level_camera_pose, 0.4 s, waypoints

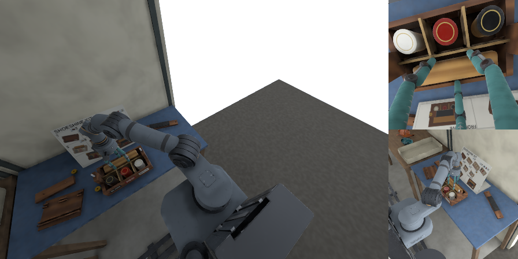R -480 796 353, 9 99 -13, -40 -8 -91, 84. Base. Camera 878, 0 79 61, 100 0 0
R380699338509599487460492409084 B500500500

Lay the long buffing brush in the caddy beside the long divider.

R380692338509599487460492409084
